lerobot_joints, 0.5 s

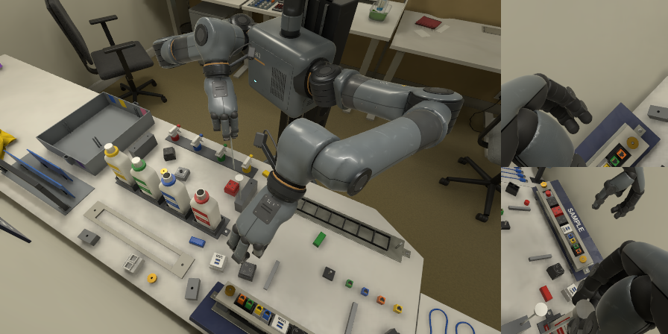R joints 86 25 -47 113 73 -86 41, 420 176 336, 1 0 -100, 51 86 0, 13, tips 17 32 124, 25 61 125, 6 61 124, -13 41 61. L joints 76 108 -64 92 -82 66 -163, 549 437 319, 0 0 -100, -98 -19 0, 54, tips 17 -11 124, 27 -82 125, 6 -82 125, -13 -40 67. Torso joints 576. Base. Camera 668 582 794, -37 -48 -79, -79 62 0
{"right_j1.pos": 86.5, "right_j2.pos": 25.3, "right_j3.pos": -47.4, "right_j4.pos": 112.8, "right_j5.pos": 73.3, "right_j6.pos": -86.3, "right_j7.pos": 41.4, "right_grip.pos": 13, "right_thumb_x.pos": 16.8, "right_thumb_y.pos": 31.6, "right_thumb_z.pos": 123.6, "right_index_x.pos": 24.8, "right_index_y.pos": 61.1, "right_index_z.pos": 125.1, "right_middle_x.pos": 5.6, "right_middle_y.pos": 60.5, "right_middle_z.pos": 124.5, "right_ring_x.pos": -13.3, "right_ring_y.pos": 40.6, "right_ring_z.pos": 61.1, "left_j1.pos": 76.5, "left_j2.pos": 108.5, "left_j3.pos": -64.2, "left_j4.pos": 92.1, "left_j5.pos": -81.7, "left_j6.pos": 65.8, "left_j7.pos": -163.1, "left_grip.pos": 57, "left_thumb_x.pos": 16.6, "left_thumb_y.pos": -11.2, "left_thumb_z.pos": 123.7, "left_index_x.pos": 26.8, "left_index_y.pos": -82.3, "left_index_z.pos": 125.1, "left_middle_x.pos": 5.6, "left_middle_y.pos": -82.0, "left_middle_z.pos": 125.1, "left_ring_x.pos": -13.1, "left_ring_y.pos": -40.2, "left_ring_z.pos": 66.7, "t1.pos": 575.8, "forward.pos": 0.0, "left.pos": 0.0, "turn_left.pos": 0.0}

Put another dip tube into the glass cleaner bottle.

{"right_j1.pos": 90.8, "right_j2.pos": 27.5, "right_j3.pos": -40.6, "right_j4.pos": 95.2, "right_j5.pos": 80.2, "right_j6.pos": -87.4, "right_j7.pos": 24.6, "right_grip.pos": 0, "right_thumb_x.pos": 16.8, "right_thumb_y.pos": 38.6, "right_thumb_z.pos": 121.6, "right_index_x.pos": 24.8, "right_index_y.pos": 56.6, "right_index_z.pos": 124.1, "right_middle_x.pos": 5.6, "right_middle_y.pos": 57.5, "right_middle_z.pos": 123.5, "right_ring_x.pos": -13.3, "right_ring_y.pos": 41.4, "right_ring_z.pos": 58.4, "left_j1.pos": 76.4, "left_j2.pos": 108.6, "left_j3.pos": -64.2, "left_j4.pos": 92.1, "left_j5.pos": -81.6, "left_j6.pos": 65.7, "left_j7.pos": -163.3, "left_grip.pos": 57, "left_thumb_x.pos": 16.8, "left_thumb_y.pos": -11.8, "left_thumb_z.pos": 123.7, "left_index_x.pos": 26.9, "left_index_y.pos": -82.4, "left_index_z.pos": 125.1, "left_middle_x.pos": 5.6, "left_middle_y.pos": -82.0, "left_middle_z.pos": 125.1, "left_ring_x.pos": -13.1, "left_ring_y.pos": -40.2, "left_ring_z.pos": 66.8, "t1.pos": 575.8, "forward.pos": 0.0, "left.pos": 0.0, "turn_left.pos": 0.0}
